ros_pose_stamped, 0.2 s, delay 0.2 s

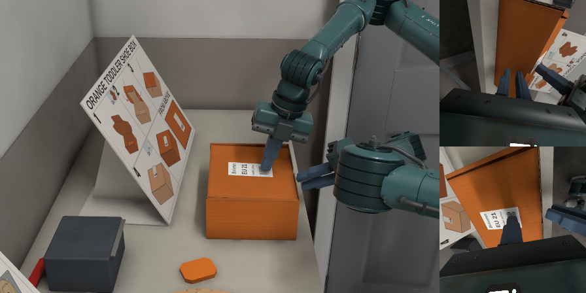R 477 -188 107, 26 3 -97, -96 -8 -26, 0. L 397 -191 69, 85 -19 -49, 50 4 86, 13. Base. Camera 476 757 655, 9 -87 -48, -99 -11 0
right_pose: {position: {x: 0.4770, y: -0.1884, z: 0.1074}, orientation: {x: -0.729, y: 0.672, z: -0.087, w: 0.098}}
right_gripper: {position: 0.0000}
left_pose: {position: {x: 0.3969, y: -0.1908, z: 0.0691}, orientation: {x: 0.632, y: 0.587, z: 0.288, w: 0.416}}
left_gripper: {position: 0.0133}
base: {forward: 0.0000, left: 0.0000, turn_left: 0.000}

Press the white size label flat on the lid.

right_pose: {position: {x: 0.4799, y: -0.2199, z: 0.1691}, orientation: {x: -0.728, y: 0.673, z: -0.087, w: 0.098}}
right_gripper: {position: 0.0474}
left_pose: {position: {x: 0.3474, y: -0.1707, z: 0.0607}, orientation: {x: 0.632, y: 0.587, z: 0.288, w: 0.416}}
left_gripper: {position: 0.0599}
